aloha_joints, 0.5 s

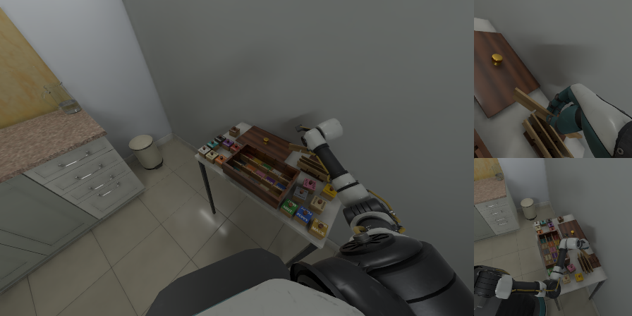R joints 14 46 87 22 -71 38, 481 -572 143, 1 -2 -100, 78 -62 2, 0, tips 15 40 123, 23 54 125, 6 54 125, -10 40 63, -19 35 59. Torso joints 447. Base. Camera 66 -34 699, 63 -23 -74, -35 -94 0
[0.247, 0.803, 1.512, 0.388, -1.240, 0.656, 0.00, 0.015, 0.040, 0.123, 0.023, 0.054, 0.125, 0.006, 0.054, 0.125, -0.010, 0.040, 0.063, -0.019, 0.035, 0.059, 0.447, 0.000, 0.000, 0.000]

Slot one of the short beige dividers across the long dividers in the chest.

[0.274, 0.684, 1.641, 0.472, -1.249, 0.334, 0.00, 0.019, 0.071, 0.107, 0.021, 0.039, 0.118, 0.005, 0.038, 0.116, -0.010, 0.041, 0.063, -0.019, 0.035, 0.059, 0.447, 0.000, 0.000, 0.000]
